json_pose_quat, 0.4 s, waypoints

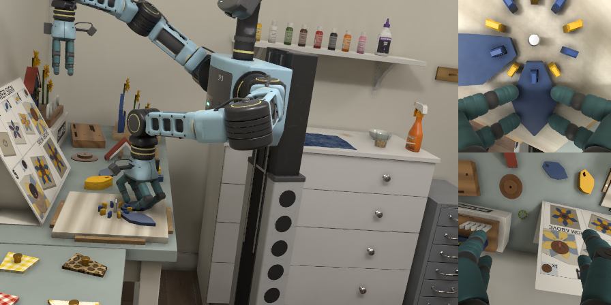R 545 -162 1152, 0 0 -100, 0 100 0, 112, tips 19 -66 131, 19 66 131, -19 66 131, -19 -66 131. L 373 217 865, 0 0 -100, 40 -91 0, 31, tips 19 24 109, 19 -24 110, -19 -24 109, -19 24 109. Base. Camera 632 1396 1355, -37 -89 -26, -93 35 12
{"right": {"position": [0.545, -0.162, 1.152], "rotation": [0.001, 0.000, -1.000, 0.000], "gripper": 0.112, "thumb": [0.019, -0.066, 0.131], "index": [0.019, 0.066, 0.131], "middle": [-0.019, 0.066, 0.131], "ring": [-0.019, -0.066, 0.131]}, "left": {"position": [0.373, 0.217, 0.865], "rotation": [0.000, -0.978, -0.207, -0.001], "gripper": 0.031, "thumb": [0.019, 0.024, 0.109], "index": [0.019, -0.024, 0.110], "middle": [-0.019, -0.024, 0.109], "ring": [-0.019, 0.024, 0.109]}, "base": [0.000, 0.000, 0.000]}

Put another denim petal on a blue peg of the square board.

{"left": {"position": [0.373, 0.215, 0.879], "rotation": [0.004, -0.978, -0.207, -0.001], "gripper": 0.043, "thumb": [0.019, 0.029, 0.114], "index": [0.019, -0.031, 0.115], "middle": [-0.019, -0.031, 0.115], "ring": [-0.019, 0.029, 0.113]}}
